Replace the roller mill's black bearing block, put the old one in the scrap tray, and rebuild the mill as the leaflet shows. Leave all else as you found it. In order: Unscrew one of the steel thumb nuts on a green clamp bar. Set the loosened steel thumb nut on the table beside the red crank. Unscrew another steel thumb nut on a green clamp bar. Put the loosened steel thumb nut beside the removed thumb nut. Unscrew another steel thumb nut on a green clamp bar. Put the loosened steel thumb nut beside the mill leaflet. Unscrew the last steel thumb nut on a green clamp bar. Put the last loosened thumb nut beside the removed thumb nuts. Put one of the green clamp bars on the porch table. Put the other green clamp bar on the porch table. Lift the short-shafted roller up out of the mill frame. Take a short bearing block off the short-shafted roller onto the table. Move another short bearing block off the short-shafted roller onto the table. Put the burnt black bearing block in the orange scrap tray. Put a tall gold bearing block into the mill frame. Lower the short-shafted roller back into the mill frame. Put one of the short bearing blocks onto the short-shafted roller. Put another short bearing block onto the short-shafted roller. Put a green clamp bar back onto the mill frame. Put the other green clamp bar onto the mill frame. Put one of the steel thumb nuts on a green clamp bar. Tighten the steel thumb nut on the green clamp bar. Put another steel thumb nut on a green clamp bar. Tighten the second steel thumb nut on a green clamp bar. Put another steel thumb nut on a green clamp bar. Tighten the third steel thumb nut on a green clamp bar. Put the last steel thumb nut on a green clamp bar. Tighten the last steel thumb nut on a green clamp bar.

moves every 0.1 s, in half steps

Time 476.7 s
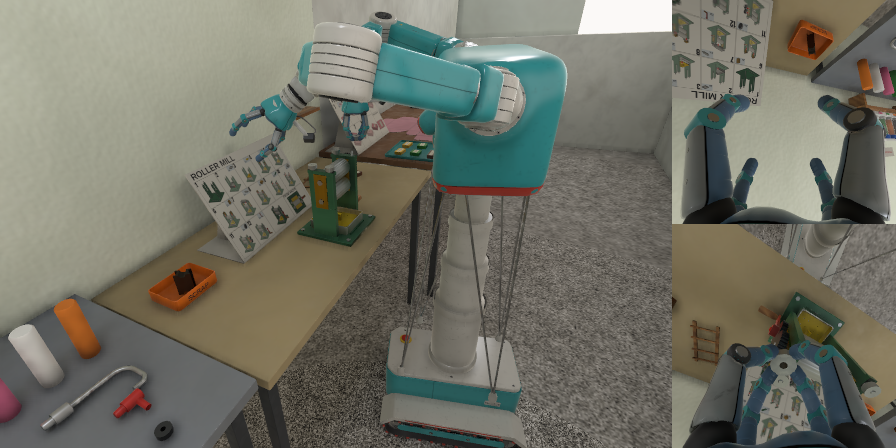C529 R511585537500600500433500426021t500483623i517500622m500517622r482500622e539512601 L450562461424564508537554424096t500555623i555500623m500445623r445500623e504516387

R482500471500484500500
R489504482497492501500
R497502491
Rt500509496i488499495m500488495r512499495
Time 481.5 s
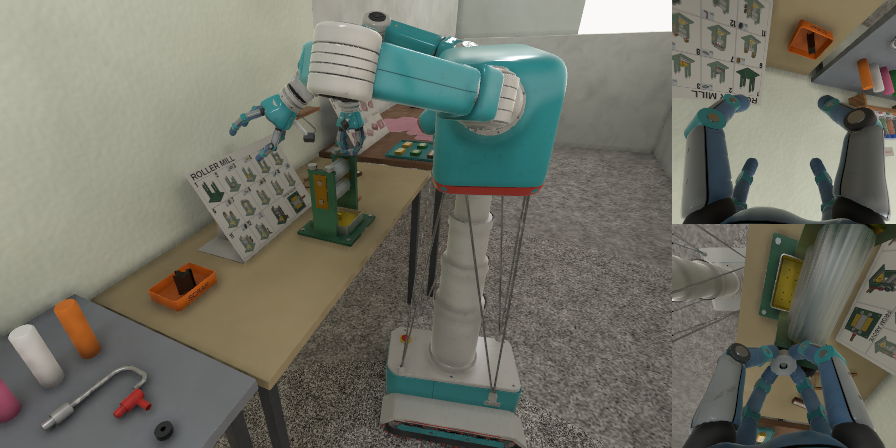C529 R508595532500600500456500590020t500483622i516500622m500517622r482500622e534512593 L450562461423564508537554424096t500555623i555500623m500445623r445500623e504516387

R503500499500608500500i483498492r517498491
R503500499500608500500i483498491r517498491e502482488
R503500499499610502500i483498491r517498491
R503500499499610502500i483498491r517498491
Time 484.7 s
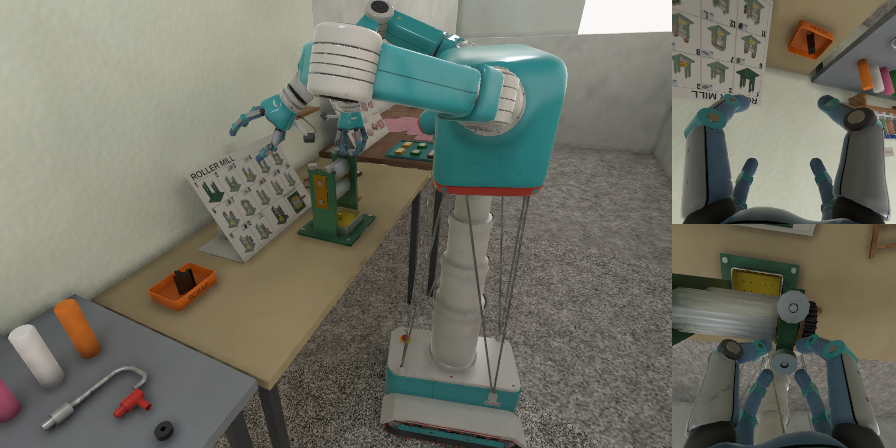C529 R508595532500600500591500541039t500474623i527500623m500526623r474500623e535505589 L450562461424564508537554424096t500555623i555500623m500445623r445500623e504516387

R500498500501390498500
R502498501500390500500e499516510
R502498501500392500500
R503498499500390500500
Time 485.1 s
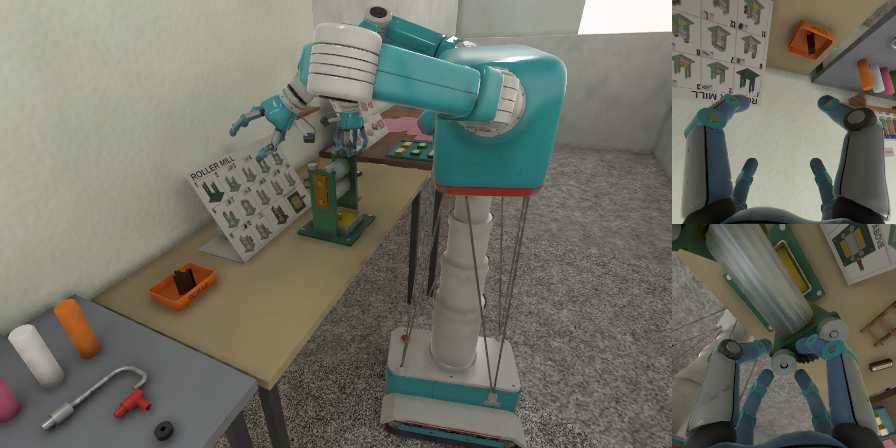C529 R508595532500600500524500597039t500474623i527500623m500526623r474500623e535509591 L450562461424564508537554424096t500555623i555500623m500445623r445500623e504516387

R501498498500392500500e498514508
R502500501500390500500
R503498499500390500500
R503498499501392498500
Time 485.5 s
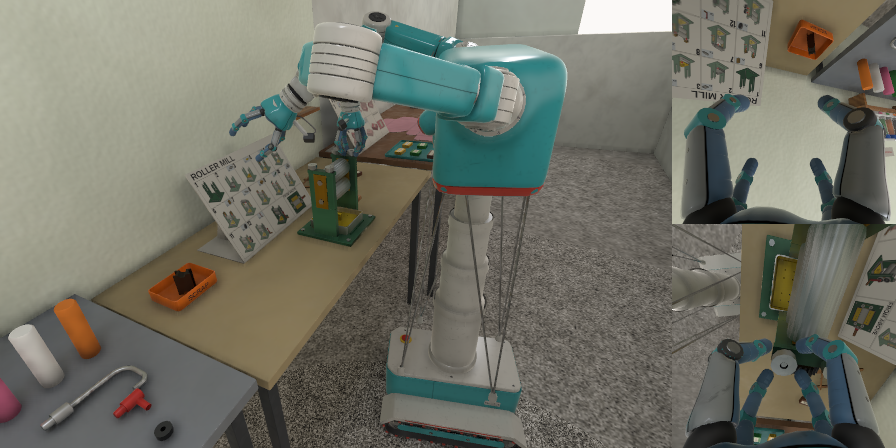C529 R508595532500600500454500589039t500474623i527500623m500526623r474500623e534513593 L450562461424564508537554424096t500555623i555500623m500445623r445500623e504516387

R500498500503392499500e497512503
R500500500502390501500
R503498499500392500500
R502498501500390500500e500510506
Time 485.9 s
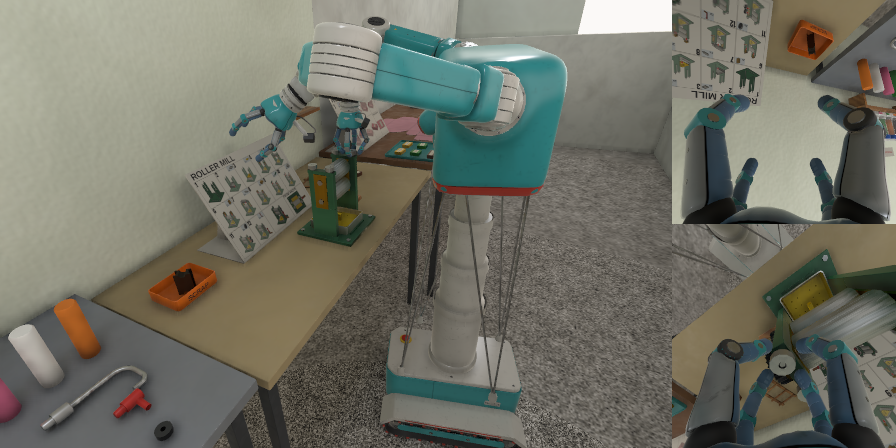C529 R508595532500600500404500529039t500474623i527500623m500526623r474500623e534516595 L450562461424564508537554424096t500555623i555500623m500445623r445500623e504516387

R502498501500390500500
R503498499503392499500
R503498499503392499500t500501500i498500500m500498500r502500500
R501498498500390500500t500506498i491500497m500491497r509500497e499508502
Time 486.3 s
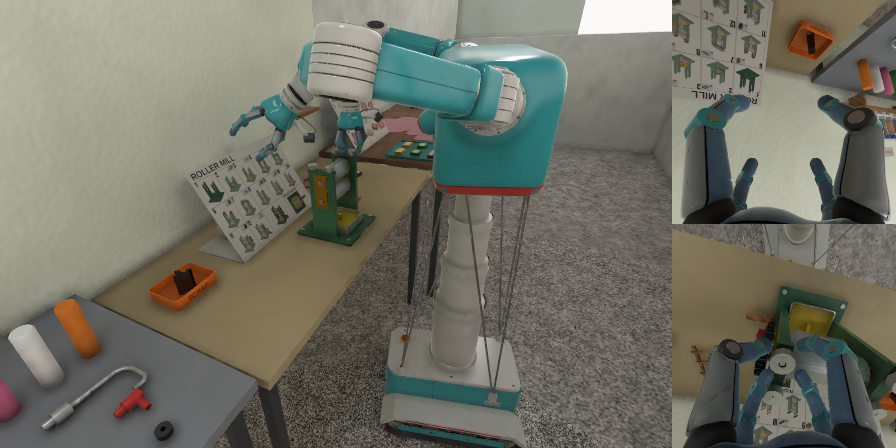C529 R508595532500600500419500442039t500474623i526500623m500526623r474500623e533519595 L450562461424564508537554424096t500555623i555500623m500445623r445500623e504516387

R500498500500418500500t500504500i495500500m500492500r505500500
R502498501500460500500t500504501m500497501
R503498499500488500500t500502501i498500501m500498501r502500501
Rt500504501i497500501m500497501r503500501
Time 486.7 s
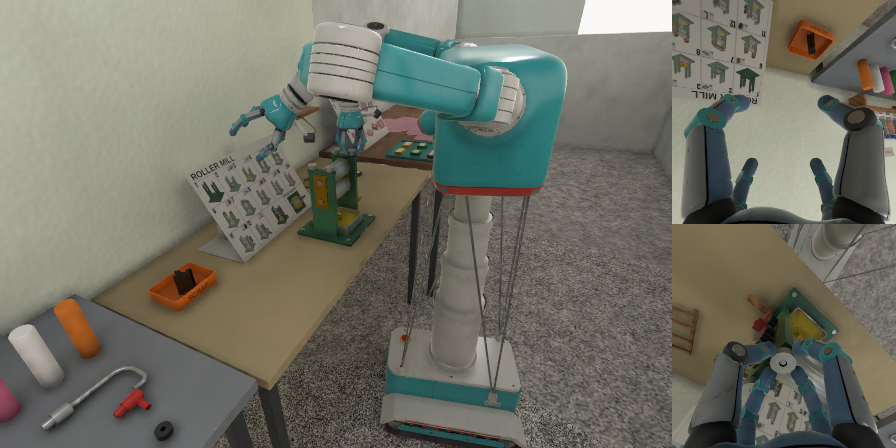C529 R508595532500600500446500416028t500479623i521500623m500520623r479500623e534519596 L450562461424564508537554424096t500555623i555500623m500445623r445500623e504516387

Rt500504500i496500500r504500500
Rt500503498i497500498m500496498r503500498
Rt500508496i490500495m500490495r510500495
R503500499500528500500t500513493i484500491m500484491r517500491
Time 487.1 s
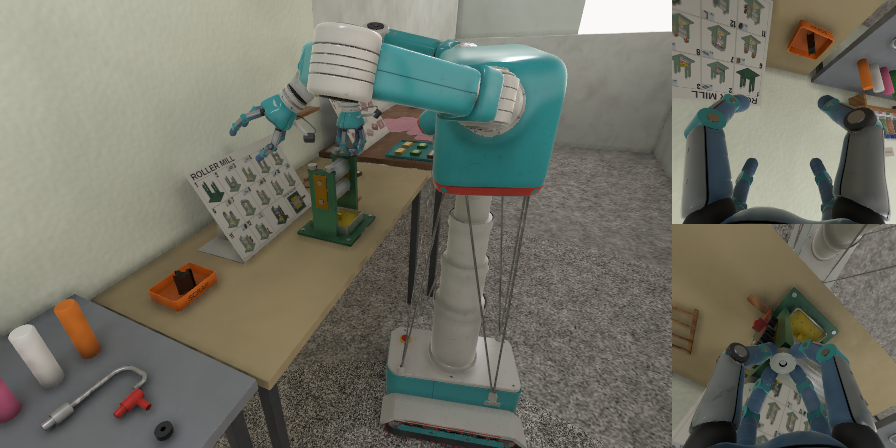C529 R508595532500600500446500416023t500481623i518500622m500517622r482500622e534519596 L450562461424564508537554424096t500555623i555500623m500445623r445500623e504516387

R503498499500572500500i484500491m500484491r517500491
R503498499499600502500
R503498499499608502500i485500493e502484494
R503496499500610500500i486500493
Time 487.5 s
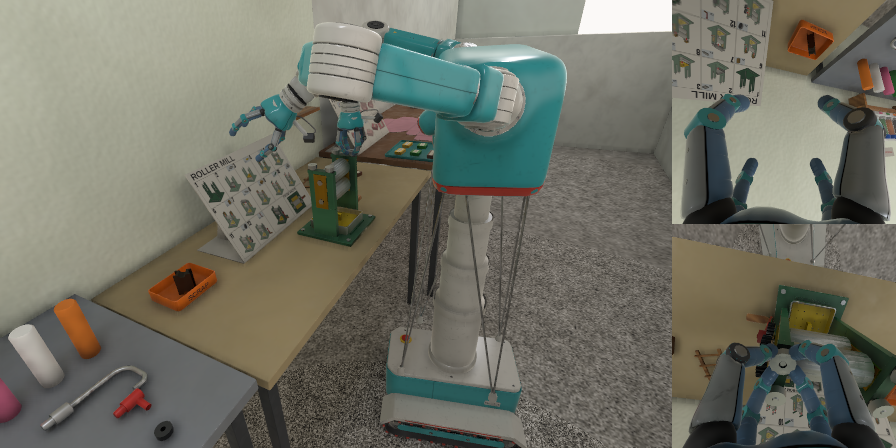C529 R508595532500600500410500456021t500482622i517500621m500516622r483500622e534518595 L450562461424564508537554424096t500555623i555500623m500445623r445500623e504516387

R503498499498610499500
R503498499497610501500
R503496499499610502500e502484494
R503498497499610502500
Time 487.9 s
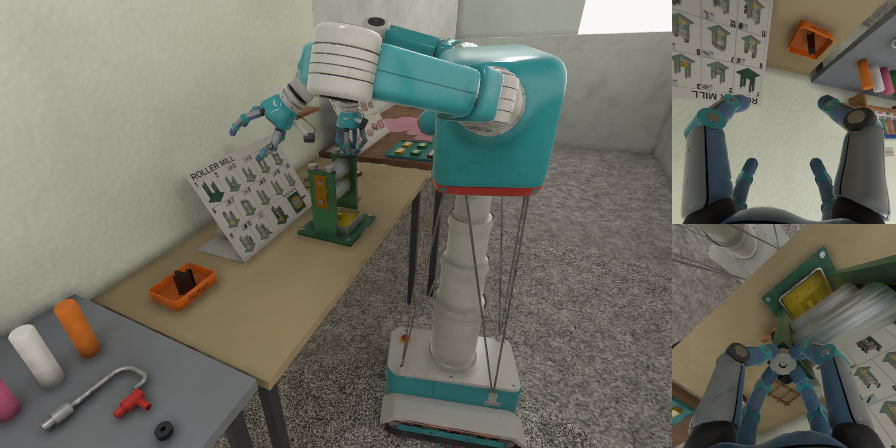C529 R508595533500600500410500544021t500482622i517500621m500516622r483500622e534515594 L450562461424564508537554424096t500555623i555500623m500445623r445500623e504516387

R503498497499610502500e501482490
R503498497497610501500
R501498496497610501500
R501498496500610500500e501482490
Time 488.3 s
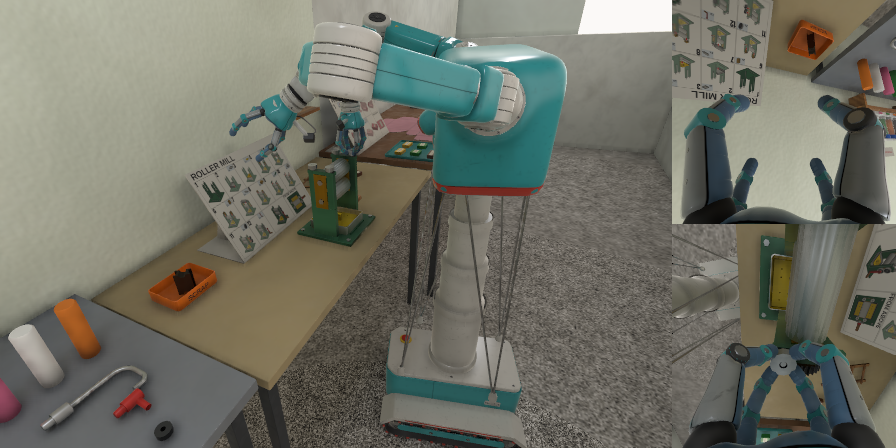C529 R508595533500600500470500596021t500482622i517500621m500516622r483500622e534512593 L450562461424564508537554424096t500555623i555500623m500445623r445500623e504516387

R501498496500610500500
R501498496499610502500
R501498496499610502500
R501498496499610502500e502478486
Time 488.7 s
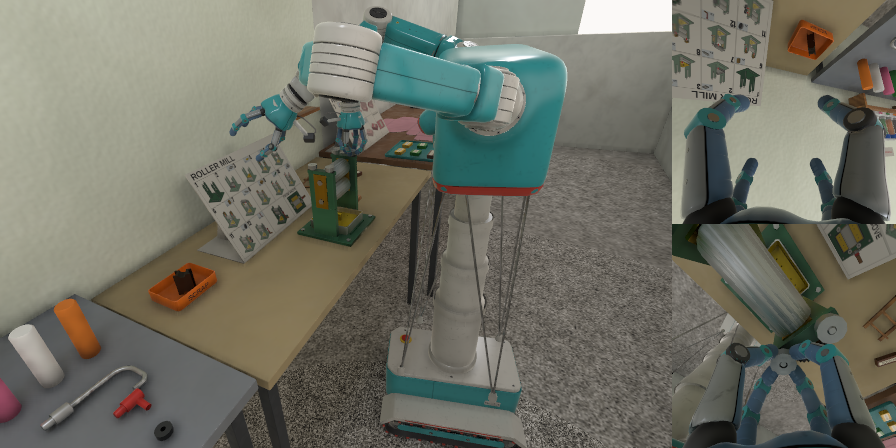C529 R508595533500600500549500587021t500482622i517500621m500516622r483500622e535509591 L450562461424564508537554424096t500555623i555500623m500445623r445500623e504516387

R501498496499610502500
R501498496499610502500
R501498498499610502500
R501498498500610500500e504476480
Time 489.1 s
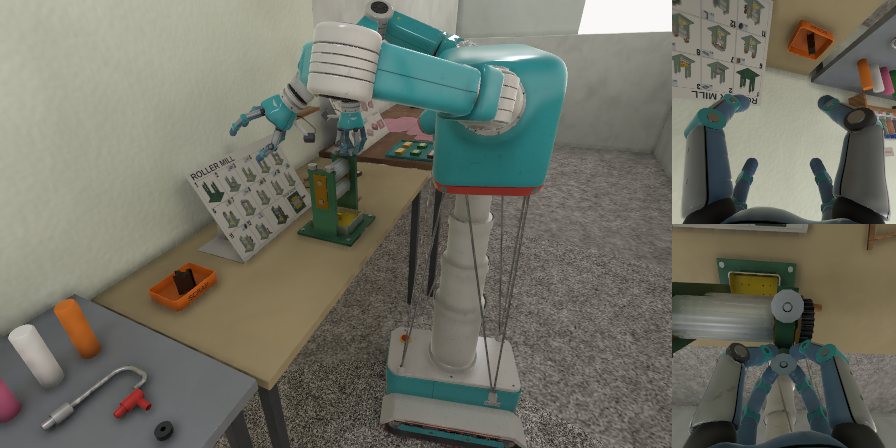C529 R508595532500600500597500524021t500482622i517500622m500516622r483500621e535505588 L450562461424564508537554424096t500555623i555500623m500445623r445500623e504516387

R501498498500610500500
R501498498499610502500
R500498500499610502500
R500500500500610500500
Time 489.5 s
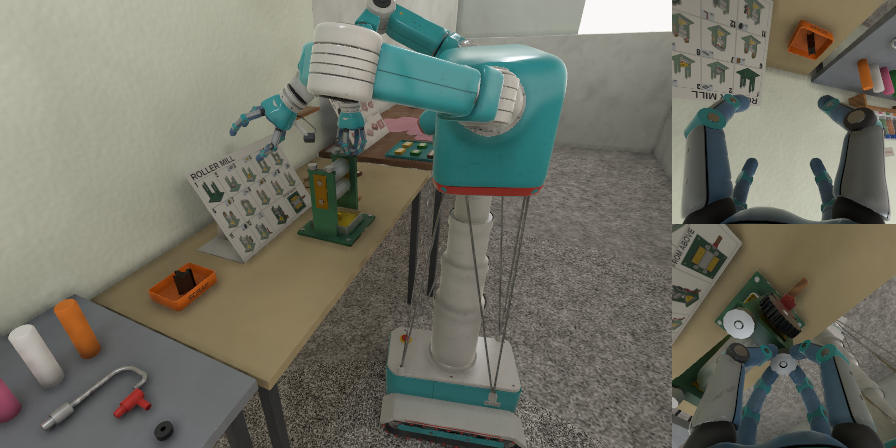C529 R508595532500600500584500446021t500482622i517500622m500516622r483500621e536500584 L450562461424564508537554424096t500555623i555500623m500445623r445500623e504516387

R500500500500610500500
R502500501500610500500e508470469
R502500501500610500500m500486493r515500493
R502500501502584501500t500505498i493500497m500493497r507500497
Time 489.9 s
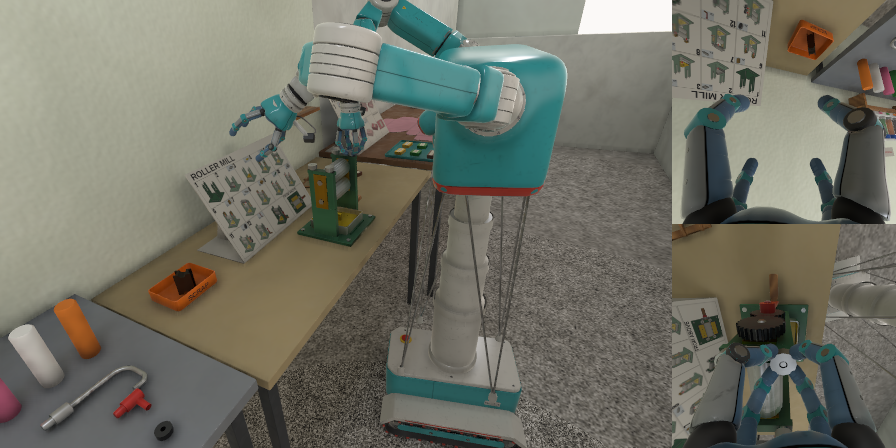C529 R508595532500600500529500404021t500482622i517500621m500516622r483500621e538494578 L450562461424564508537554424096t500555623i555500623m500445623r445500623e504516387

R504498501502540501500t500499500i500500501m500500501r500500501
R504500501500510500500t500498500i502500500m500502500r499500500
R501500503500500500500t500497500i503500500m500503500r498500500
R502500501500470500500t500497499i504500499m500503499r497500499
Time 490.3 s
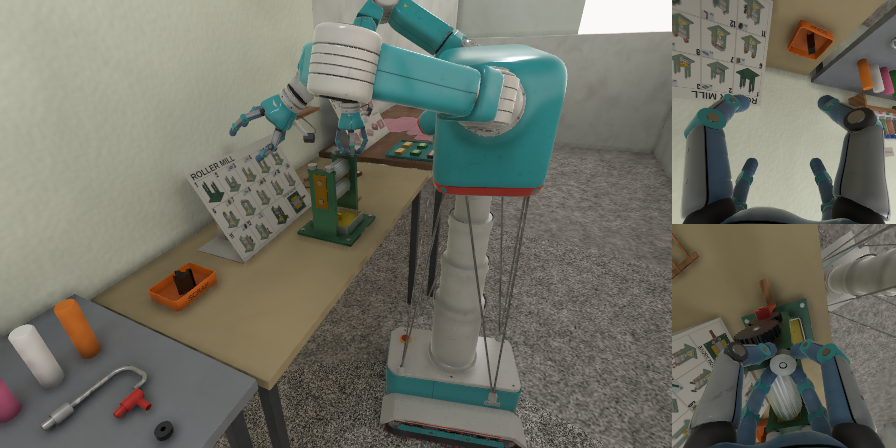C529 R508595532500600500501500400026t500479623i519500622m500519622r480500622e538493576 L450562461424564508537554424096t500555623i555500623m500445623r445500623e504516387

R502498501500426500500t500495500i506500500m500507500r494500500
R503498499500400500500i505500501m500507501
R500498500500392500500t500497501i504500501
R501498498501390498500t500498501i503500501r497500501
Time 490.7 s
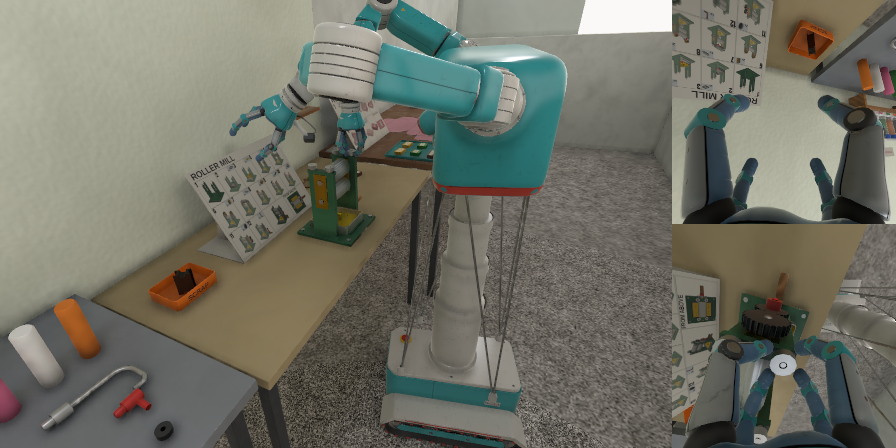C529 R508595532500600500562500421037t500475623i524500622m500525623r475500622e537497582 L450562461424564508537554424096t500555623i555500623m500445623r445500623e504516387

R501498498501390498500
R503498499500390500500
R502498501500390500500
R502498501500390500500
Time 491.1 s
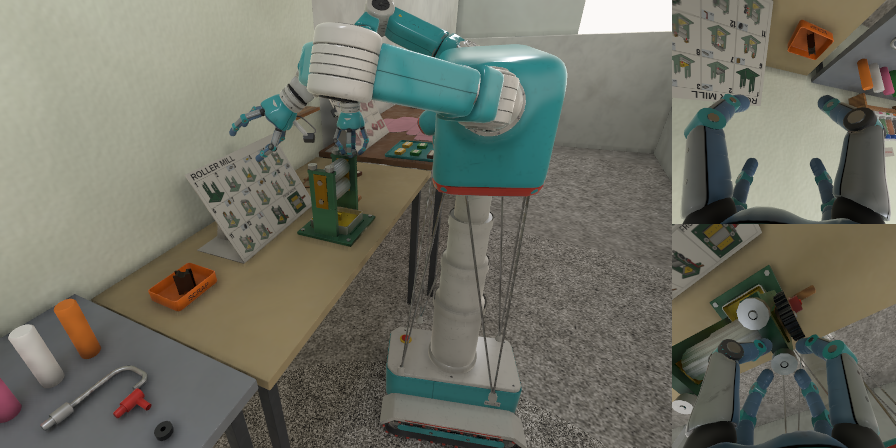C529 R508595532500600500598500481039t500474623i526500623m500526623r474500623e536503587 L450562461424564508537554424096t500555623i555500623m500445623r445500623e504516387

R501498498500392500500e496516511
R503498499500392500500
R501498498500390500500
R502498501501390498500
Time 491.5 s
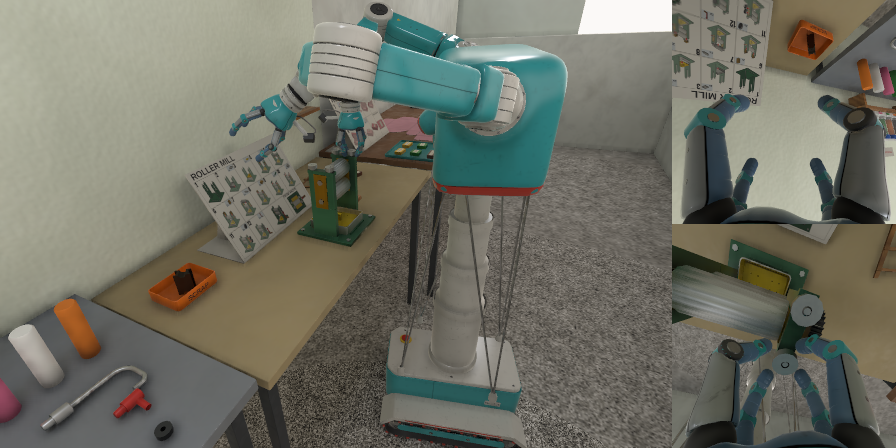C529 R508595532500600500582500558039t500474623i526500623m500526623r474500623e535507590 L450562461424564508537554424096t500555623i555500623m500445623r445500623e504516387

R502498501501390498500e497518510
R502498501500390500500
R501498498500390500500
R503500499500390500500e498514506
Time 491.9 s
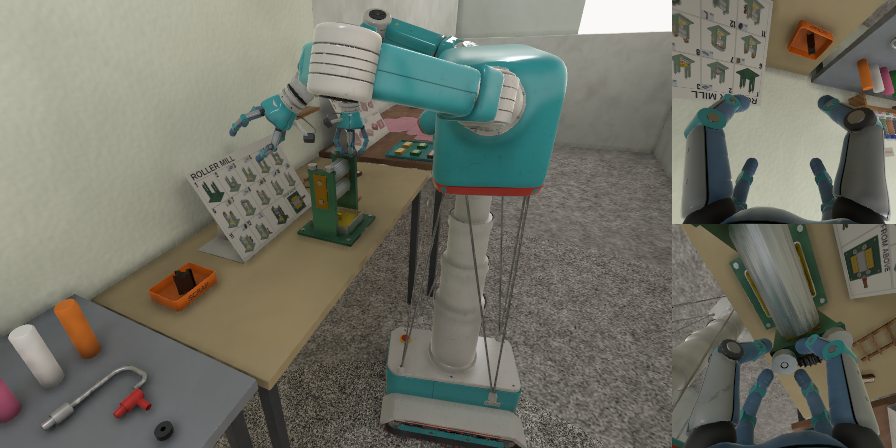C529 R508595532500600500504500600039t500474623i526500623m500526623r474500623e534511592 L450562461424564508537554424096t500555623i555500623m500445623r445500623e504516387

R502498501500392500500
R502498501500392500500
R503498499500390500500
R500498500502390501500e497508501
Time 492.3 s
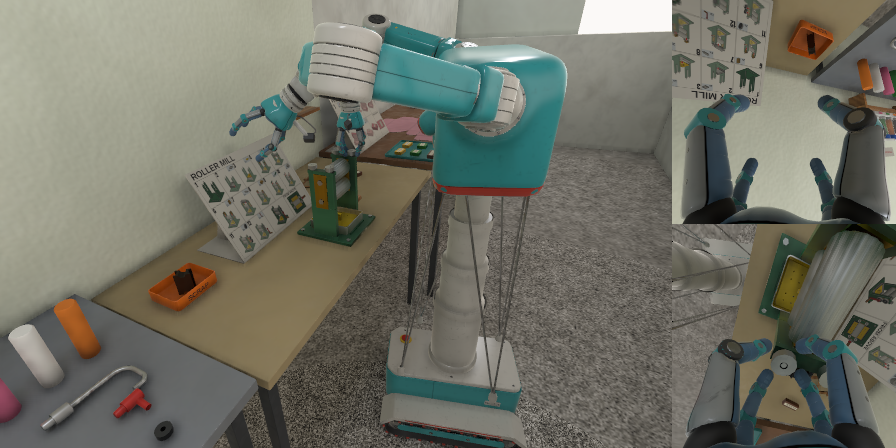C529 R508595532500600500439500579039t500474623i526500623m500526623r474500623e534515594 L450562461424564508537554424096t500555623i555500623m500445623r445500623e504516387

R500498500502390501500
R503498499503392499500
R503498499501390498500
R501498498500390500500
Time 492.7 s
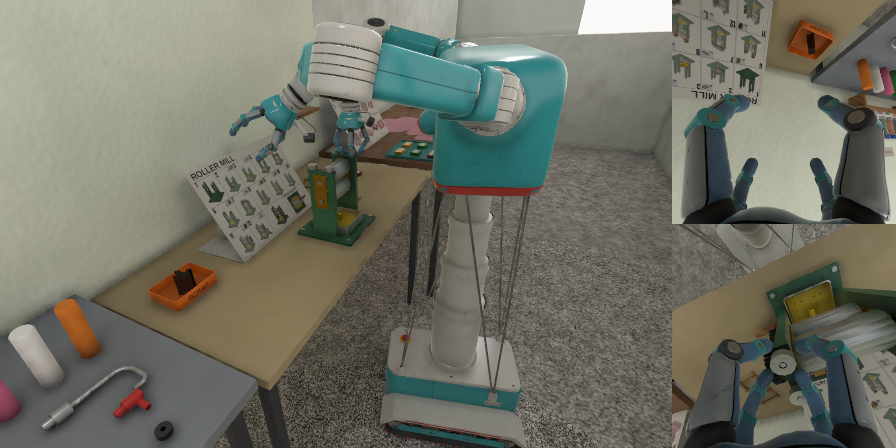C529 R508595532500600500400500499039t500474623i526500623m500526623r474500623e534517595 L450562461424564508537554424096t500555623i555500623m500445623r445500623e504516387

R502498501500392500500t500501500m500499500r501500500e499508502
R502500501501392498500t500502499i498500499m500498499r503500499
R502498501502392501500t500507498i491500497m500491497r509500497
R503498499502418501500t500505500i493500500m500496500r505500500
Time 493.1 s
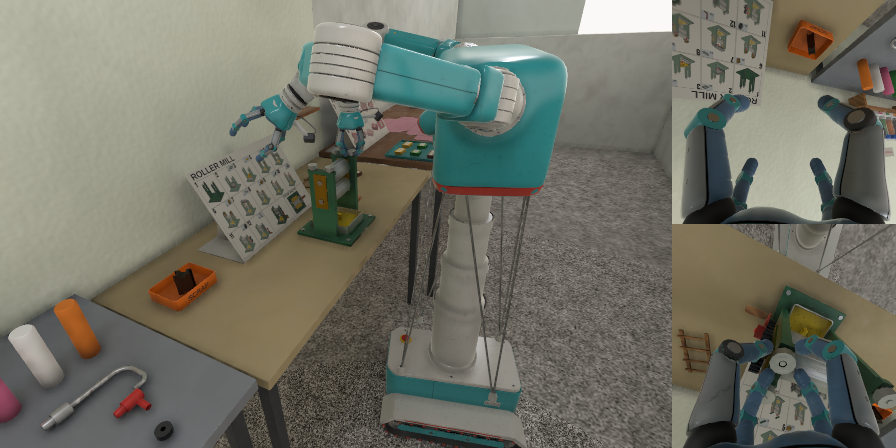C529 R508595532500600500431500428034t500476622i524500622m500524622r477500622e534520596 L450562461424564508537554424096t500555623i555500623m500445623r445500623e504516387

R503498499500458500500i498500501
Rt500503501i499500502m500499502r502500502
R500498500500498500500t500499500i497500501m500497501r504500501
Rm500496500
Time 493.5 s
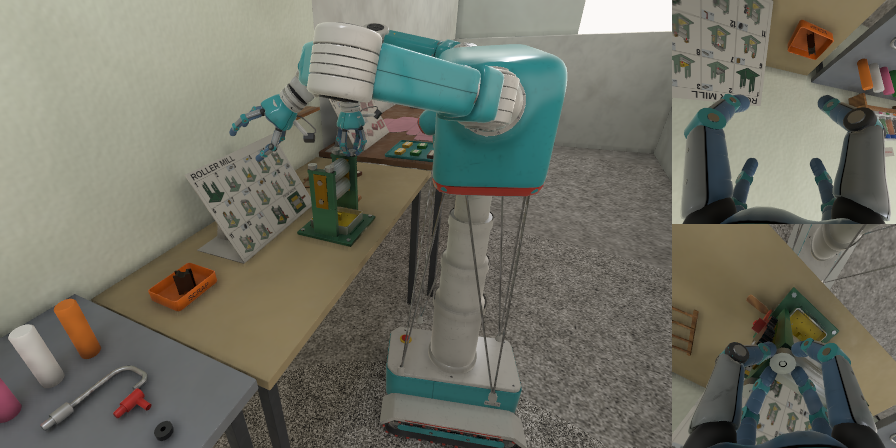C529 R508595532500600500446500416028t500479623i520500623m500521623r480500624e533520596 L450562461424564508537554424096t500555623i555500623m500445623r445500623e504516387

Rt500504499i496500498m500496498r505500498
R503500499t500510497i489500495m500490495r512500494
R503500499500528500500t500515494i482500490m500484491r518500490
R503498499500572500500t500514493i482500490m500484491r519500489e501488496
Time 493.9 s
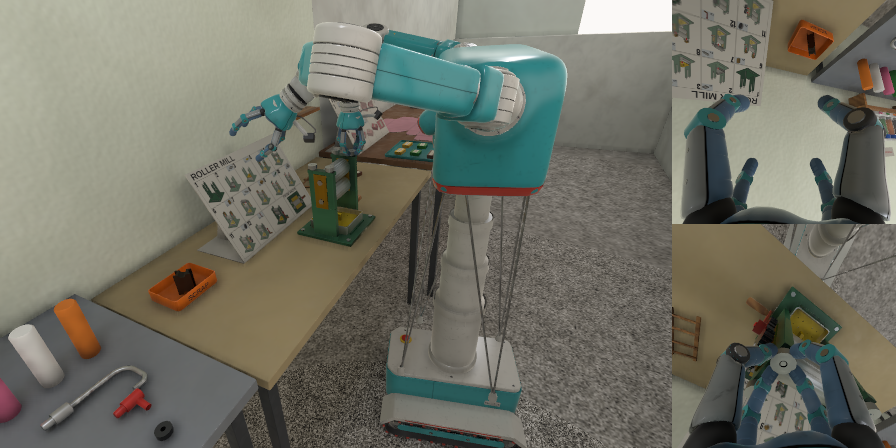C529 R508595532500600500434500425022t500481623i518500622m500517621r483500623e533520596 L450562461424564508537554424096t500555623i555500623m500445623r445500623e504516387

R503498499499600502500m500485492r518500490
R503498499499610502500
R503498499497610501500e501488496
R503498499497610501500
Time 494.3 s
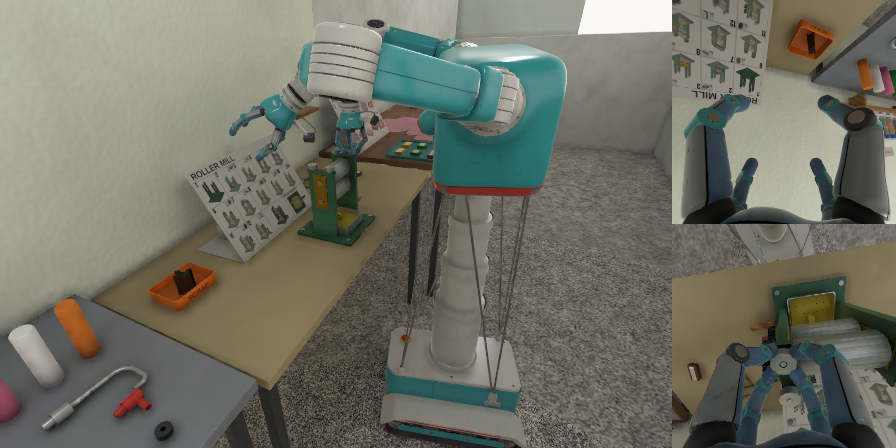C529 R508596533500600500400500496021t500482622i517500622m500517621r483500622e534518595 L450562461423564508537554424096t500555623i555500623m500445623r445500623e504516387

R503498497499608502500
R501498496500608500500e501484492
R501498496498610499500
R501498496497610501500
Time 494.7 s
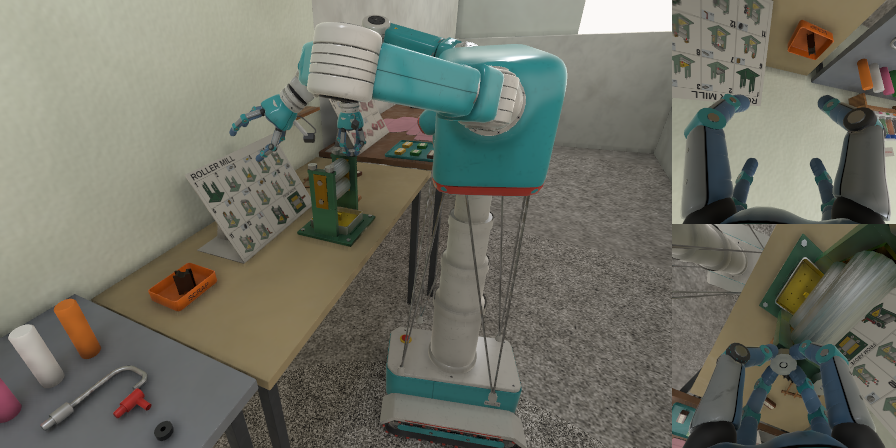C529 R508596533500600500421500561021t500482622i517500622m500517621r482500622e534515594 L450562461424564508537554424096t500555623i555500623m500445623r445500623e504516387

R501498496499610502500
R501498496499610502500e501482490
R501498496499610502500i484501492r518501490
R501498496499610502500
